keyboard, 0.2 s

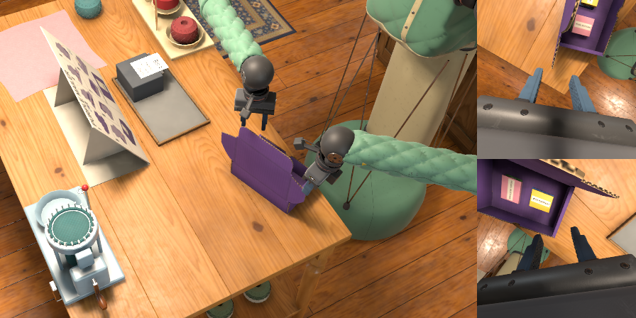R 138 1469 1180, 4 100 -4, -99 4 13, 46. L 289 1435 958, -14 98 10, 64 1 76, 45. Base. Camera 1641, 5 81 58, 100 -6 0

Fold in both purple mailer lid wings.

R> a20 r21 w9 k2 q15 L> a3 f1 w1 i1
